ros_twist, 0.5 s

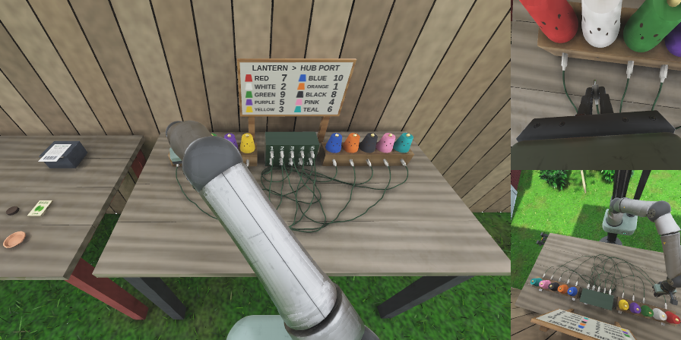R 642 399 81, 33 7 -94, 21 -98 0, 12. Base. Head 0 46. Camera 13 150 703, 70 0 -72, 0 -100 0

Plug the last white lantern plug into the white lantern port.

twist: {linear: {x: 0.069, y: 0.011, z: -0.063}, angular: {x: 0.00, y: 0.00, z: -0.38}}
gripper: {position: 0.000}
cmd_vel: {linear: {x: 0.000, y: 0.000}, angular: {z: 0.000}}
head: {pan: 0.00, tilt: 0.00}
